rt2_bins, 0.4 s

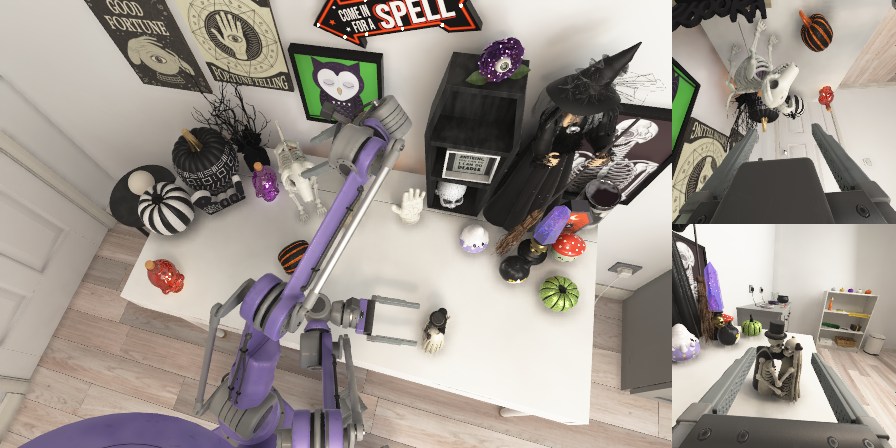R 364 139 118, 78 -61 -10, -62 -79 0, 80. L 334 526 386, -55 49 -67, -66 -75 0, 80. Camera 190 -41 1213, 12 42 -90, 87 -49 -11

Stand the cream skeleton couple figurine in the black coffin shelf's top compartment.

0 150 113 126 128 128 111 0 128 128 128 128 128 128 0
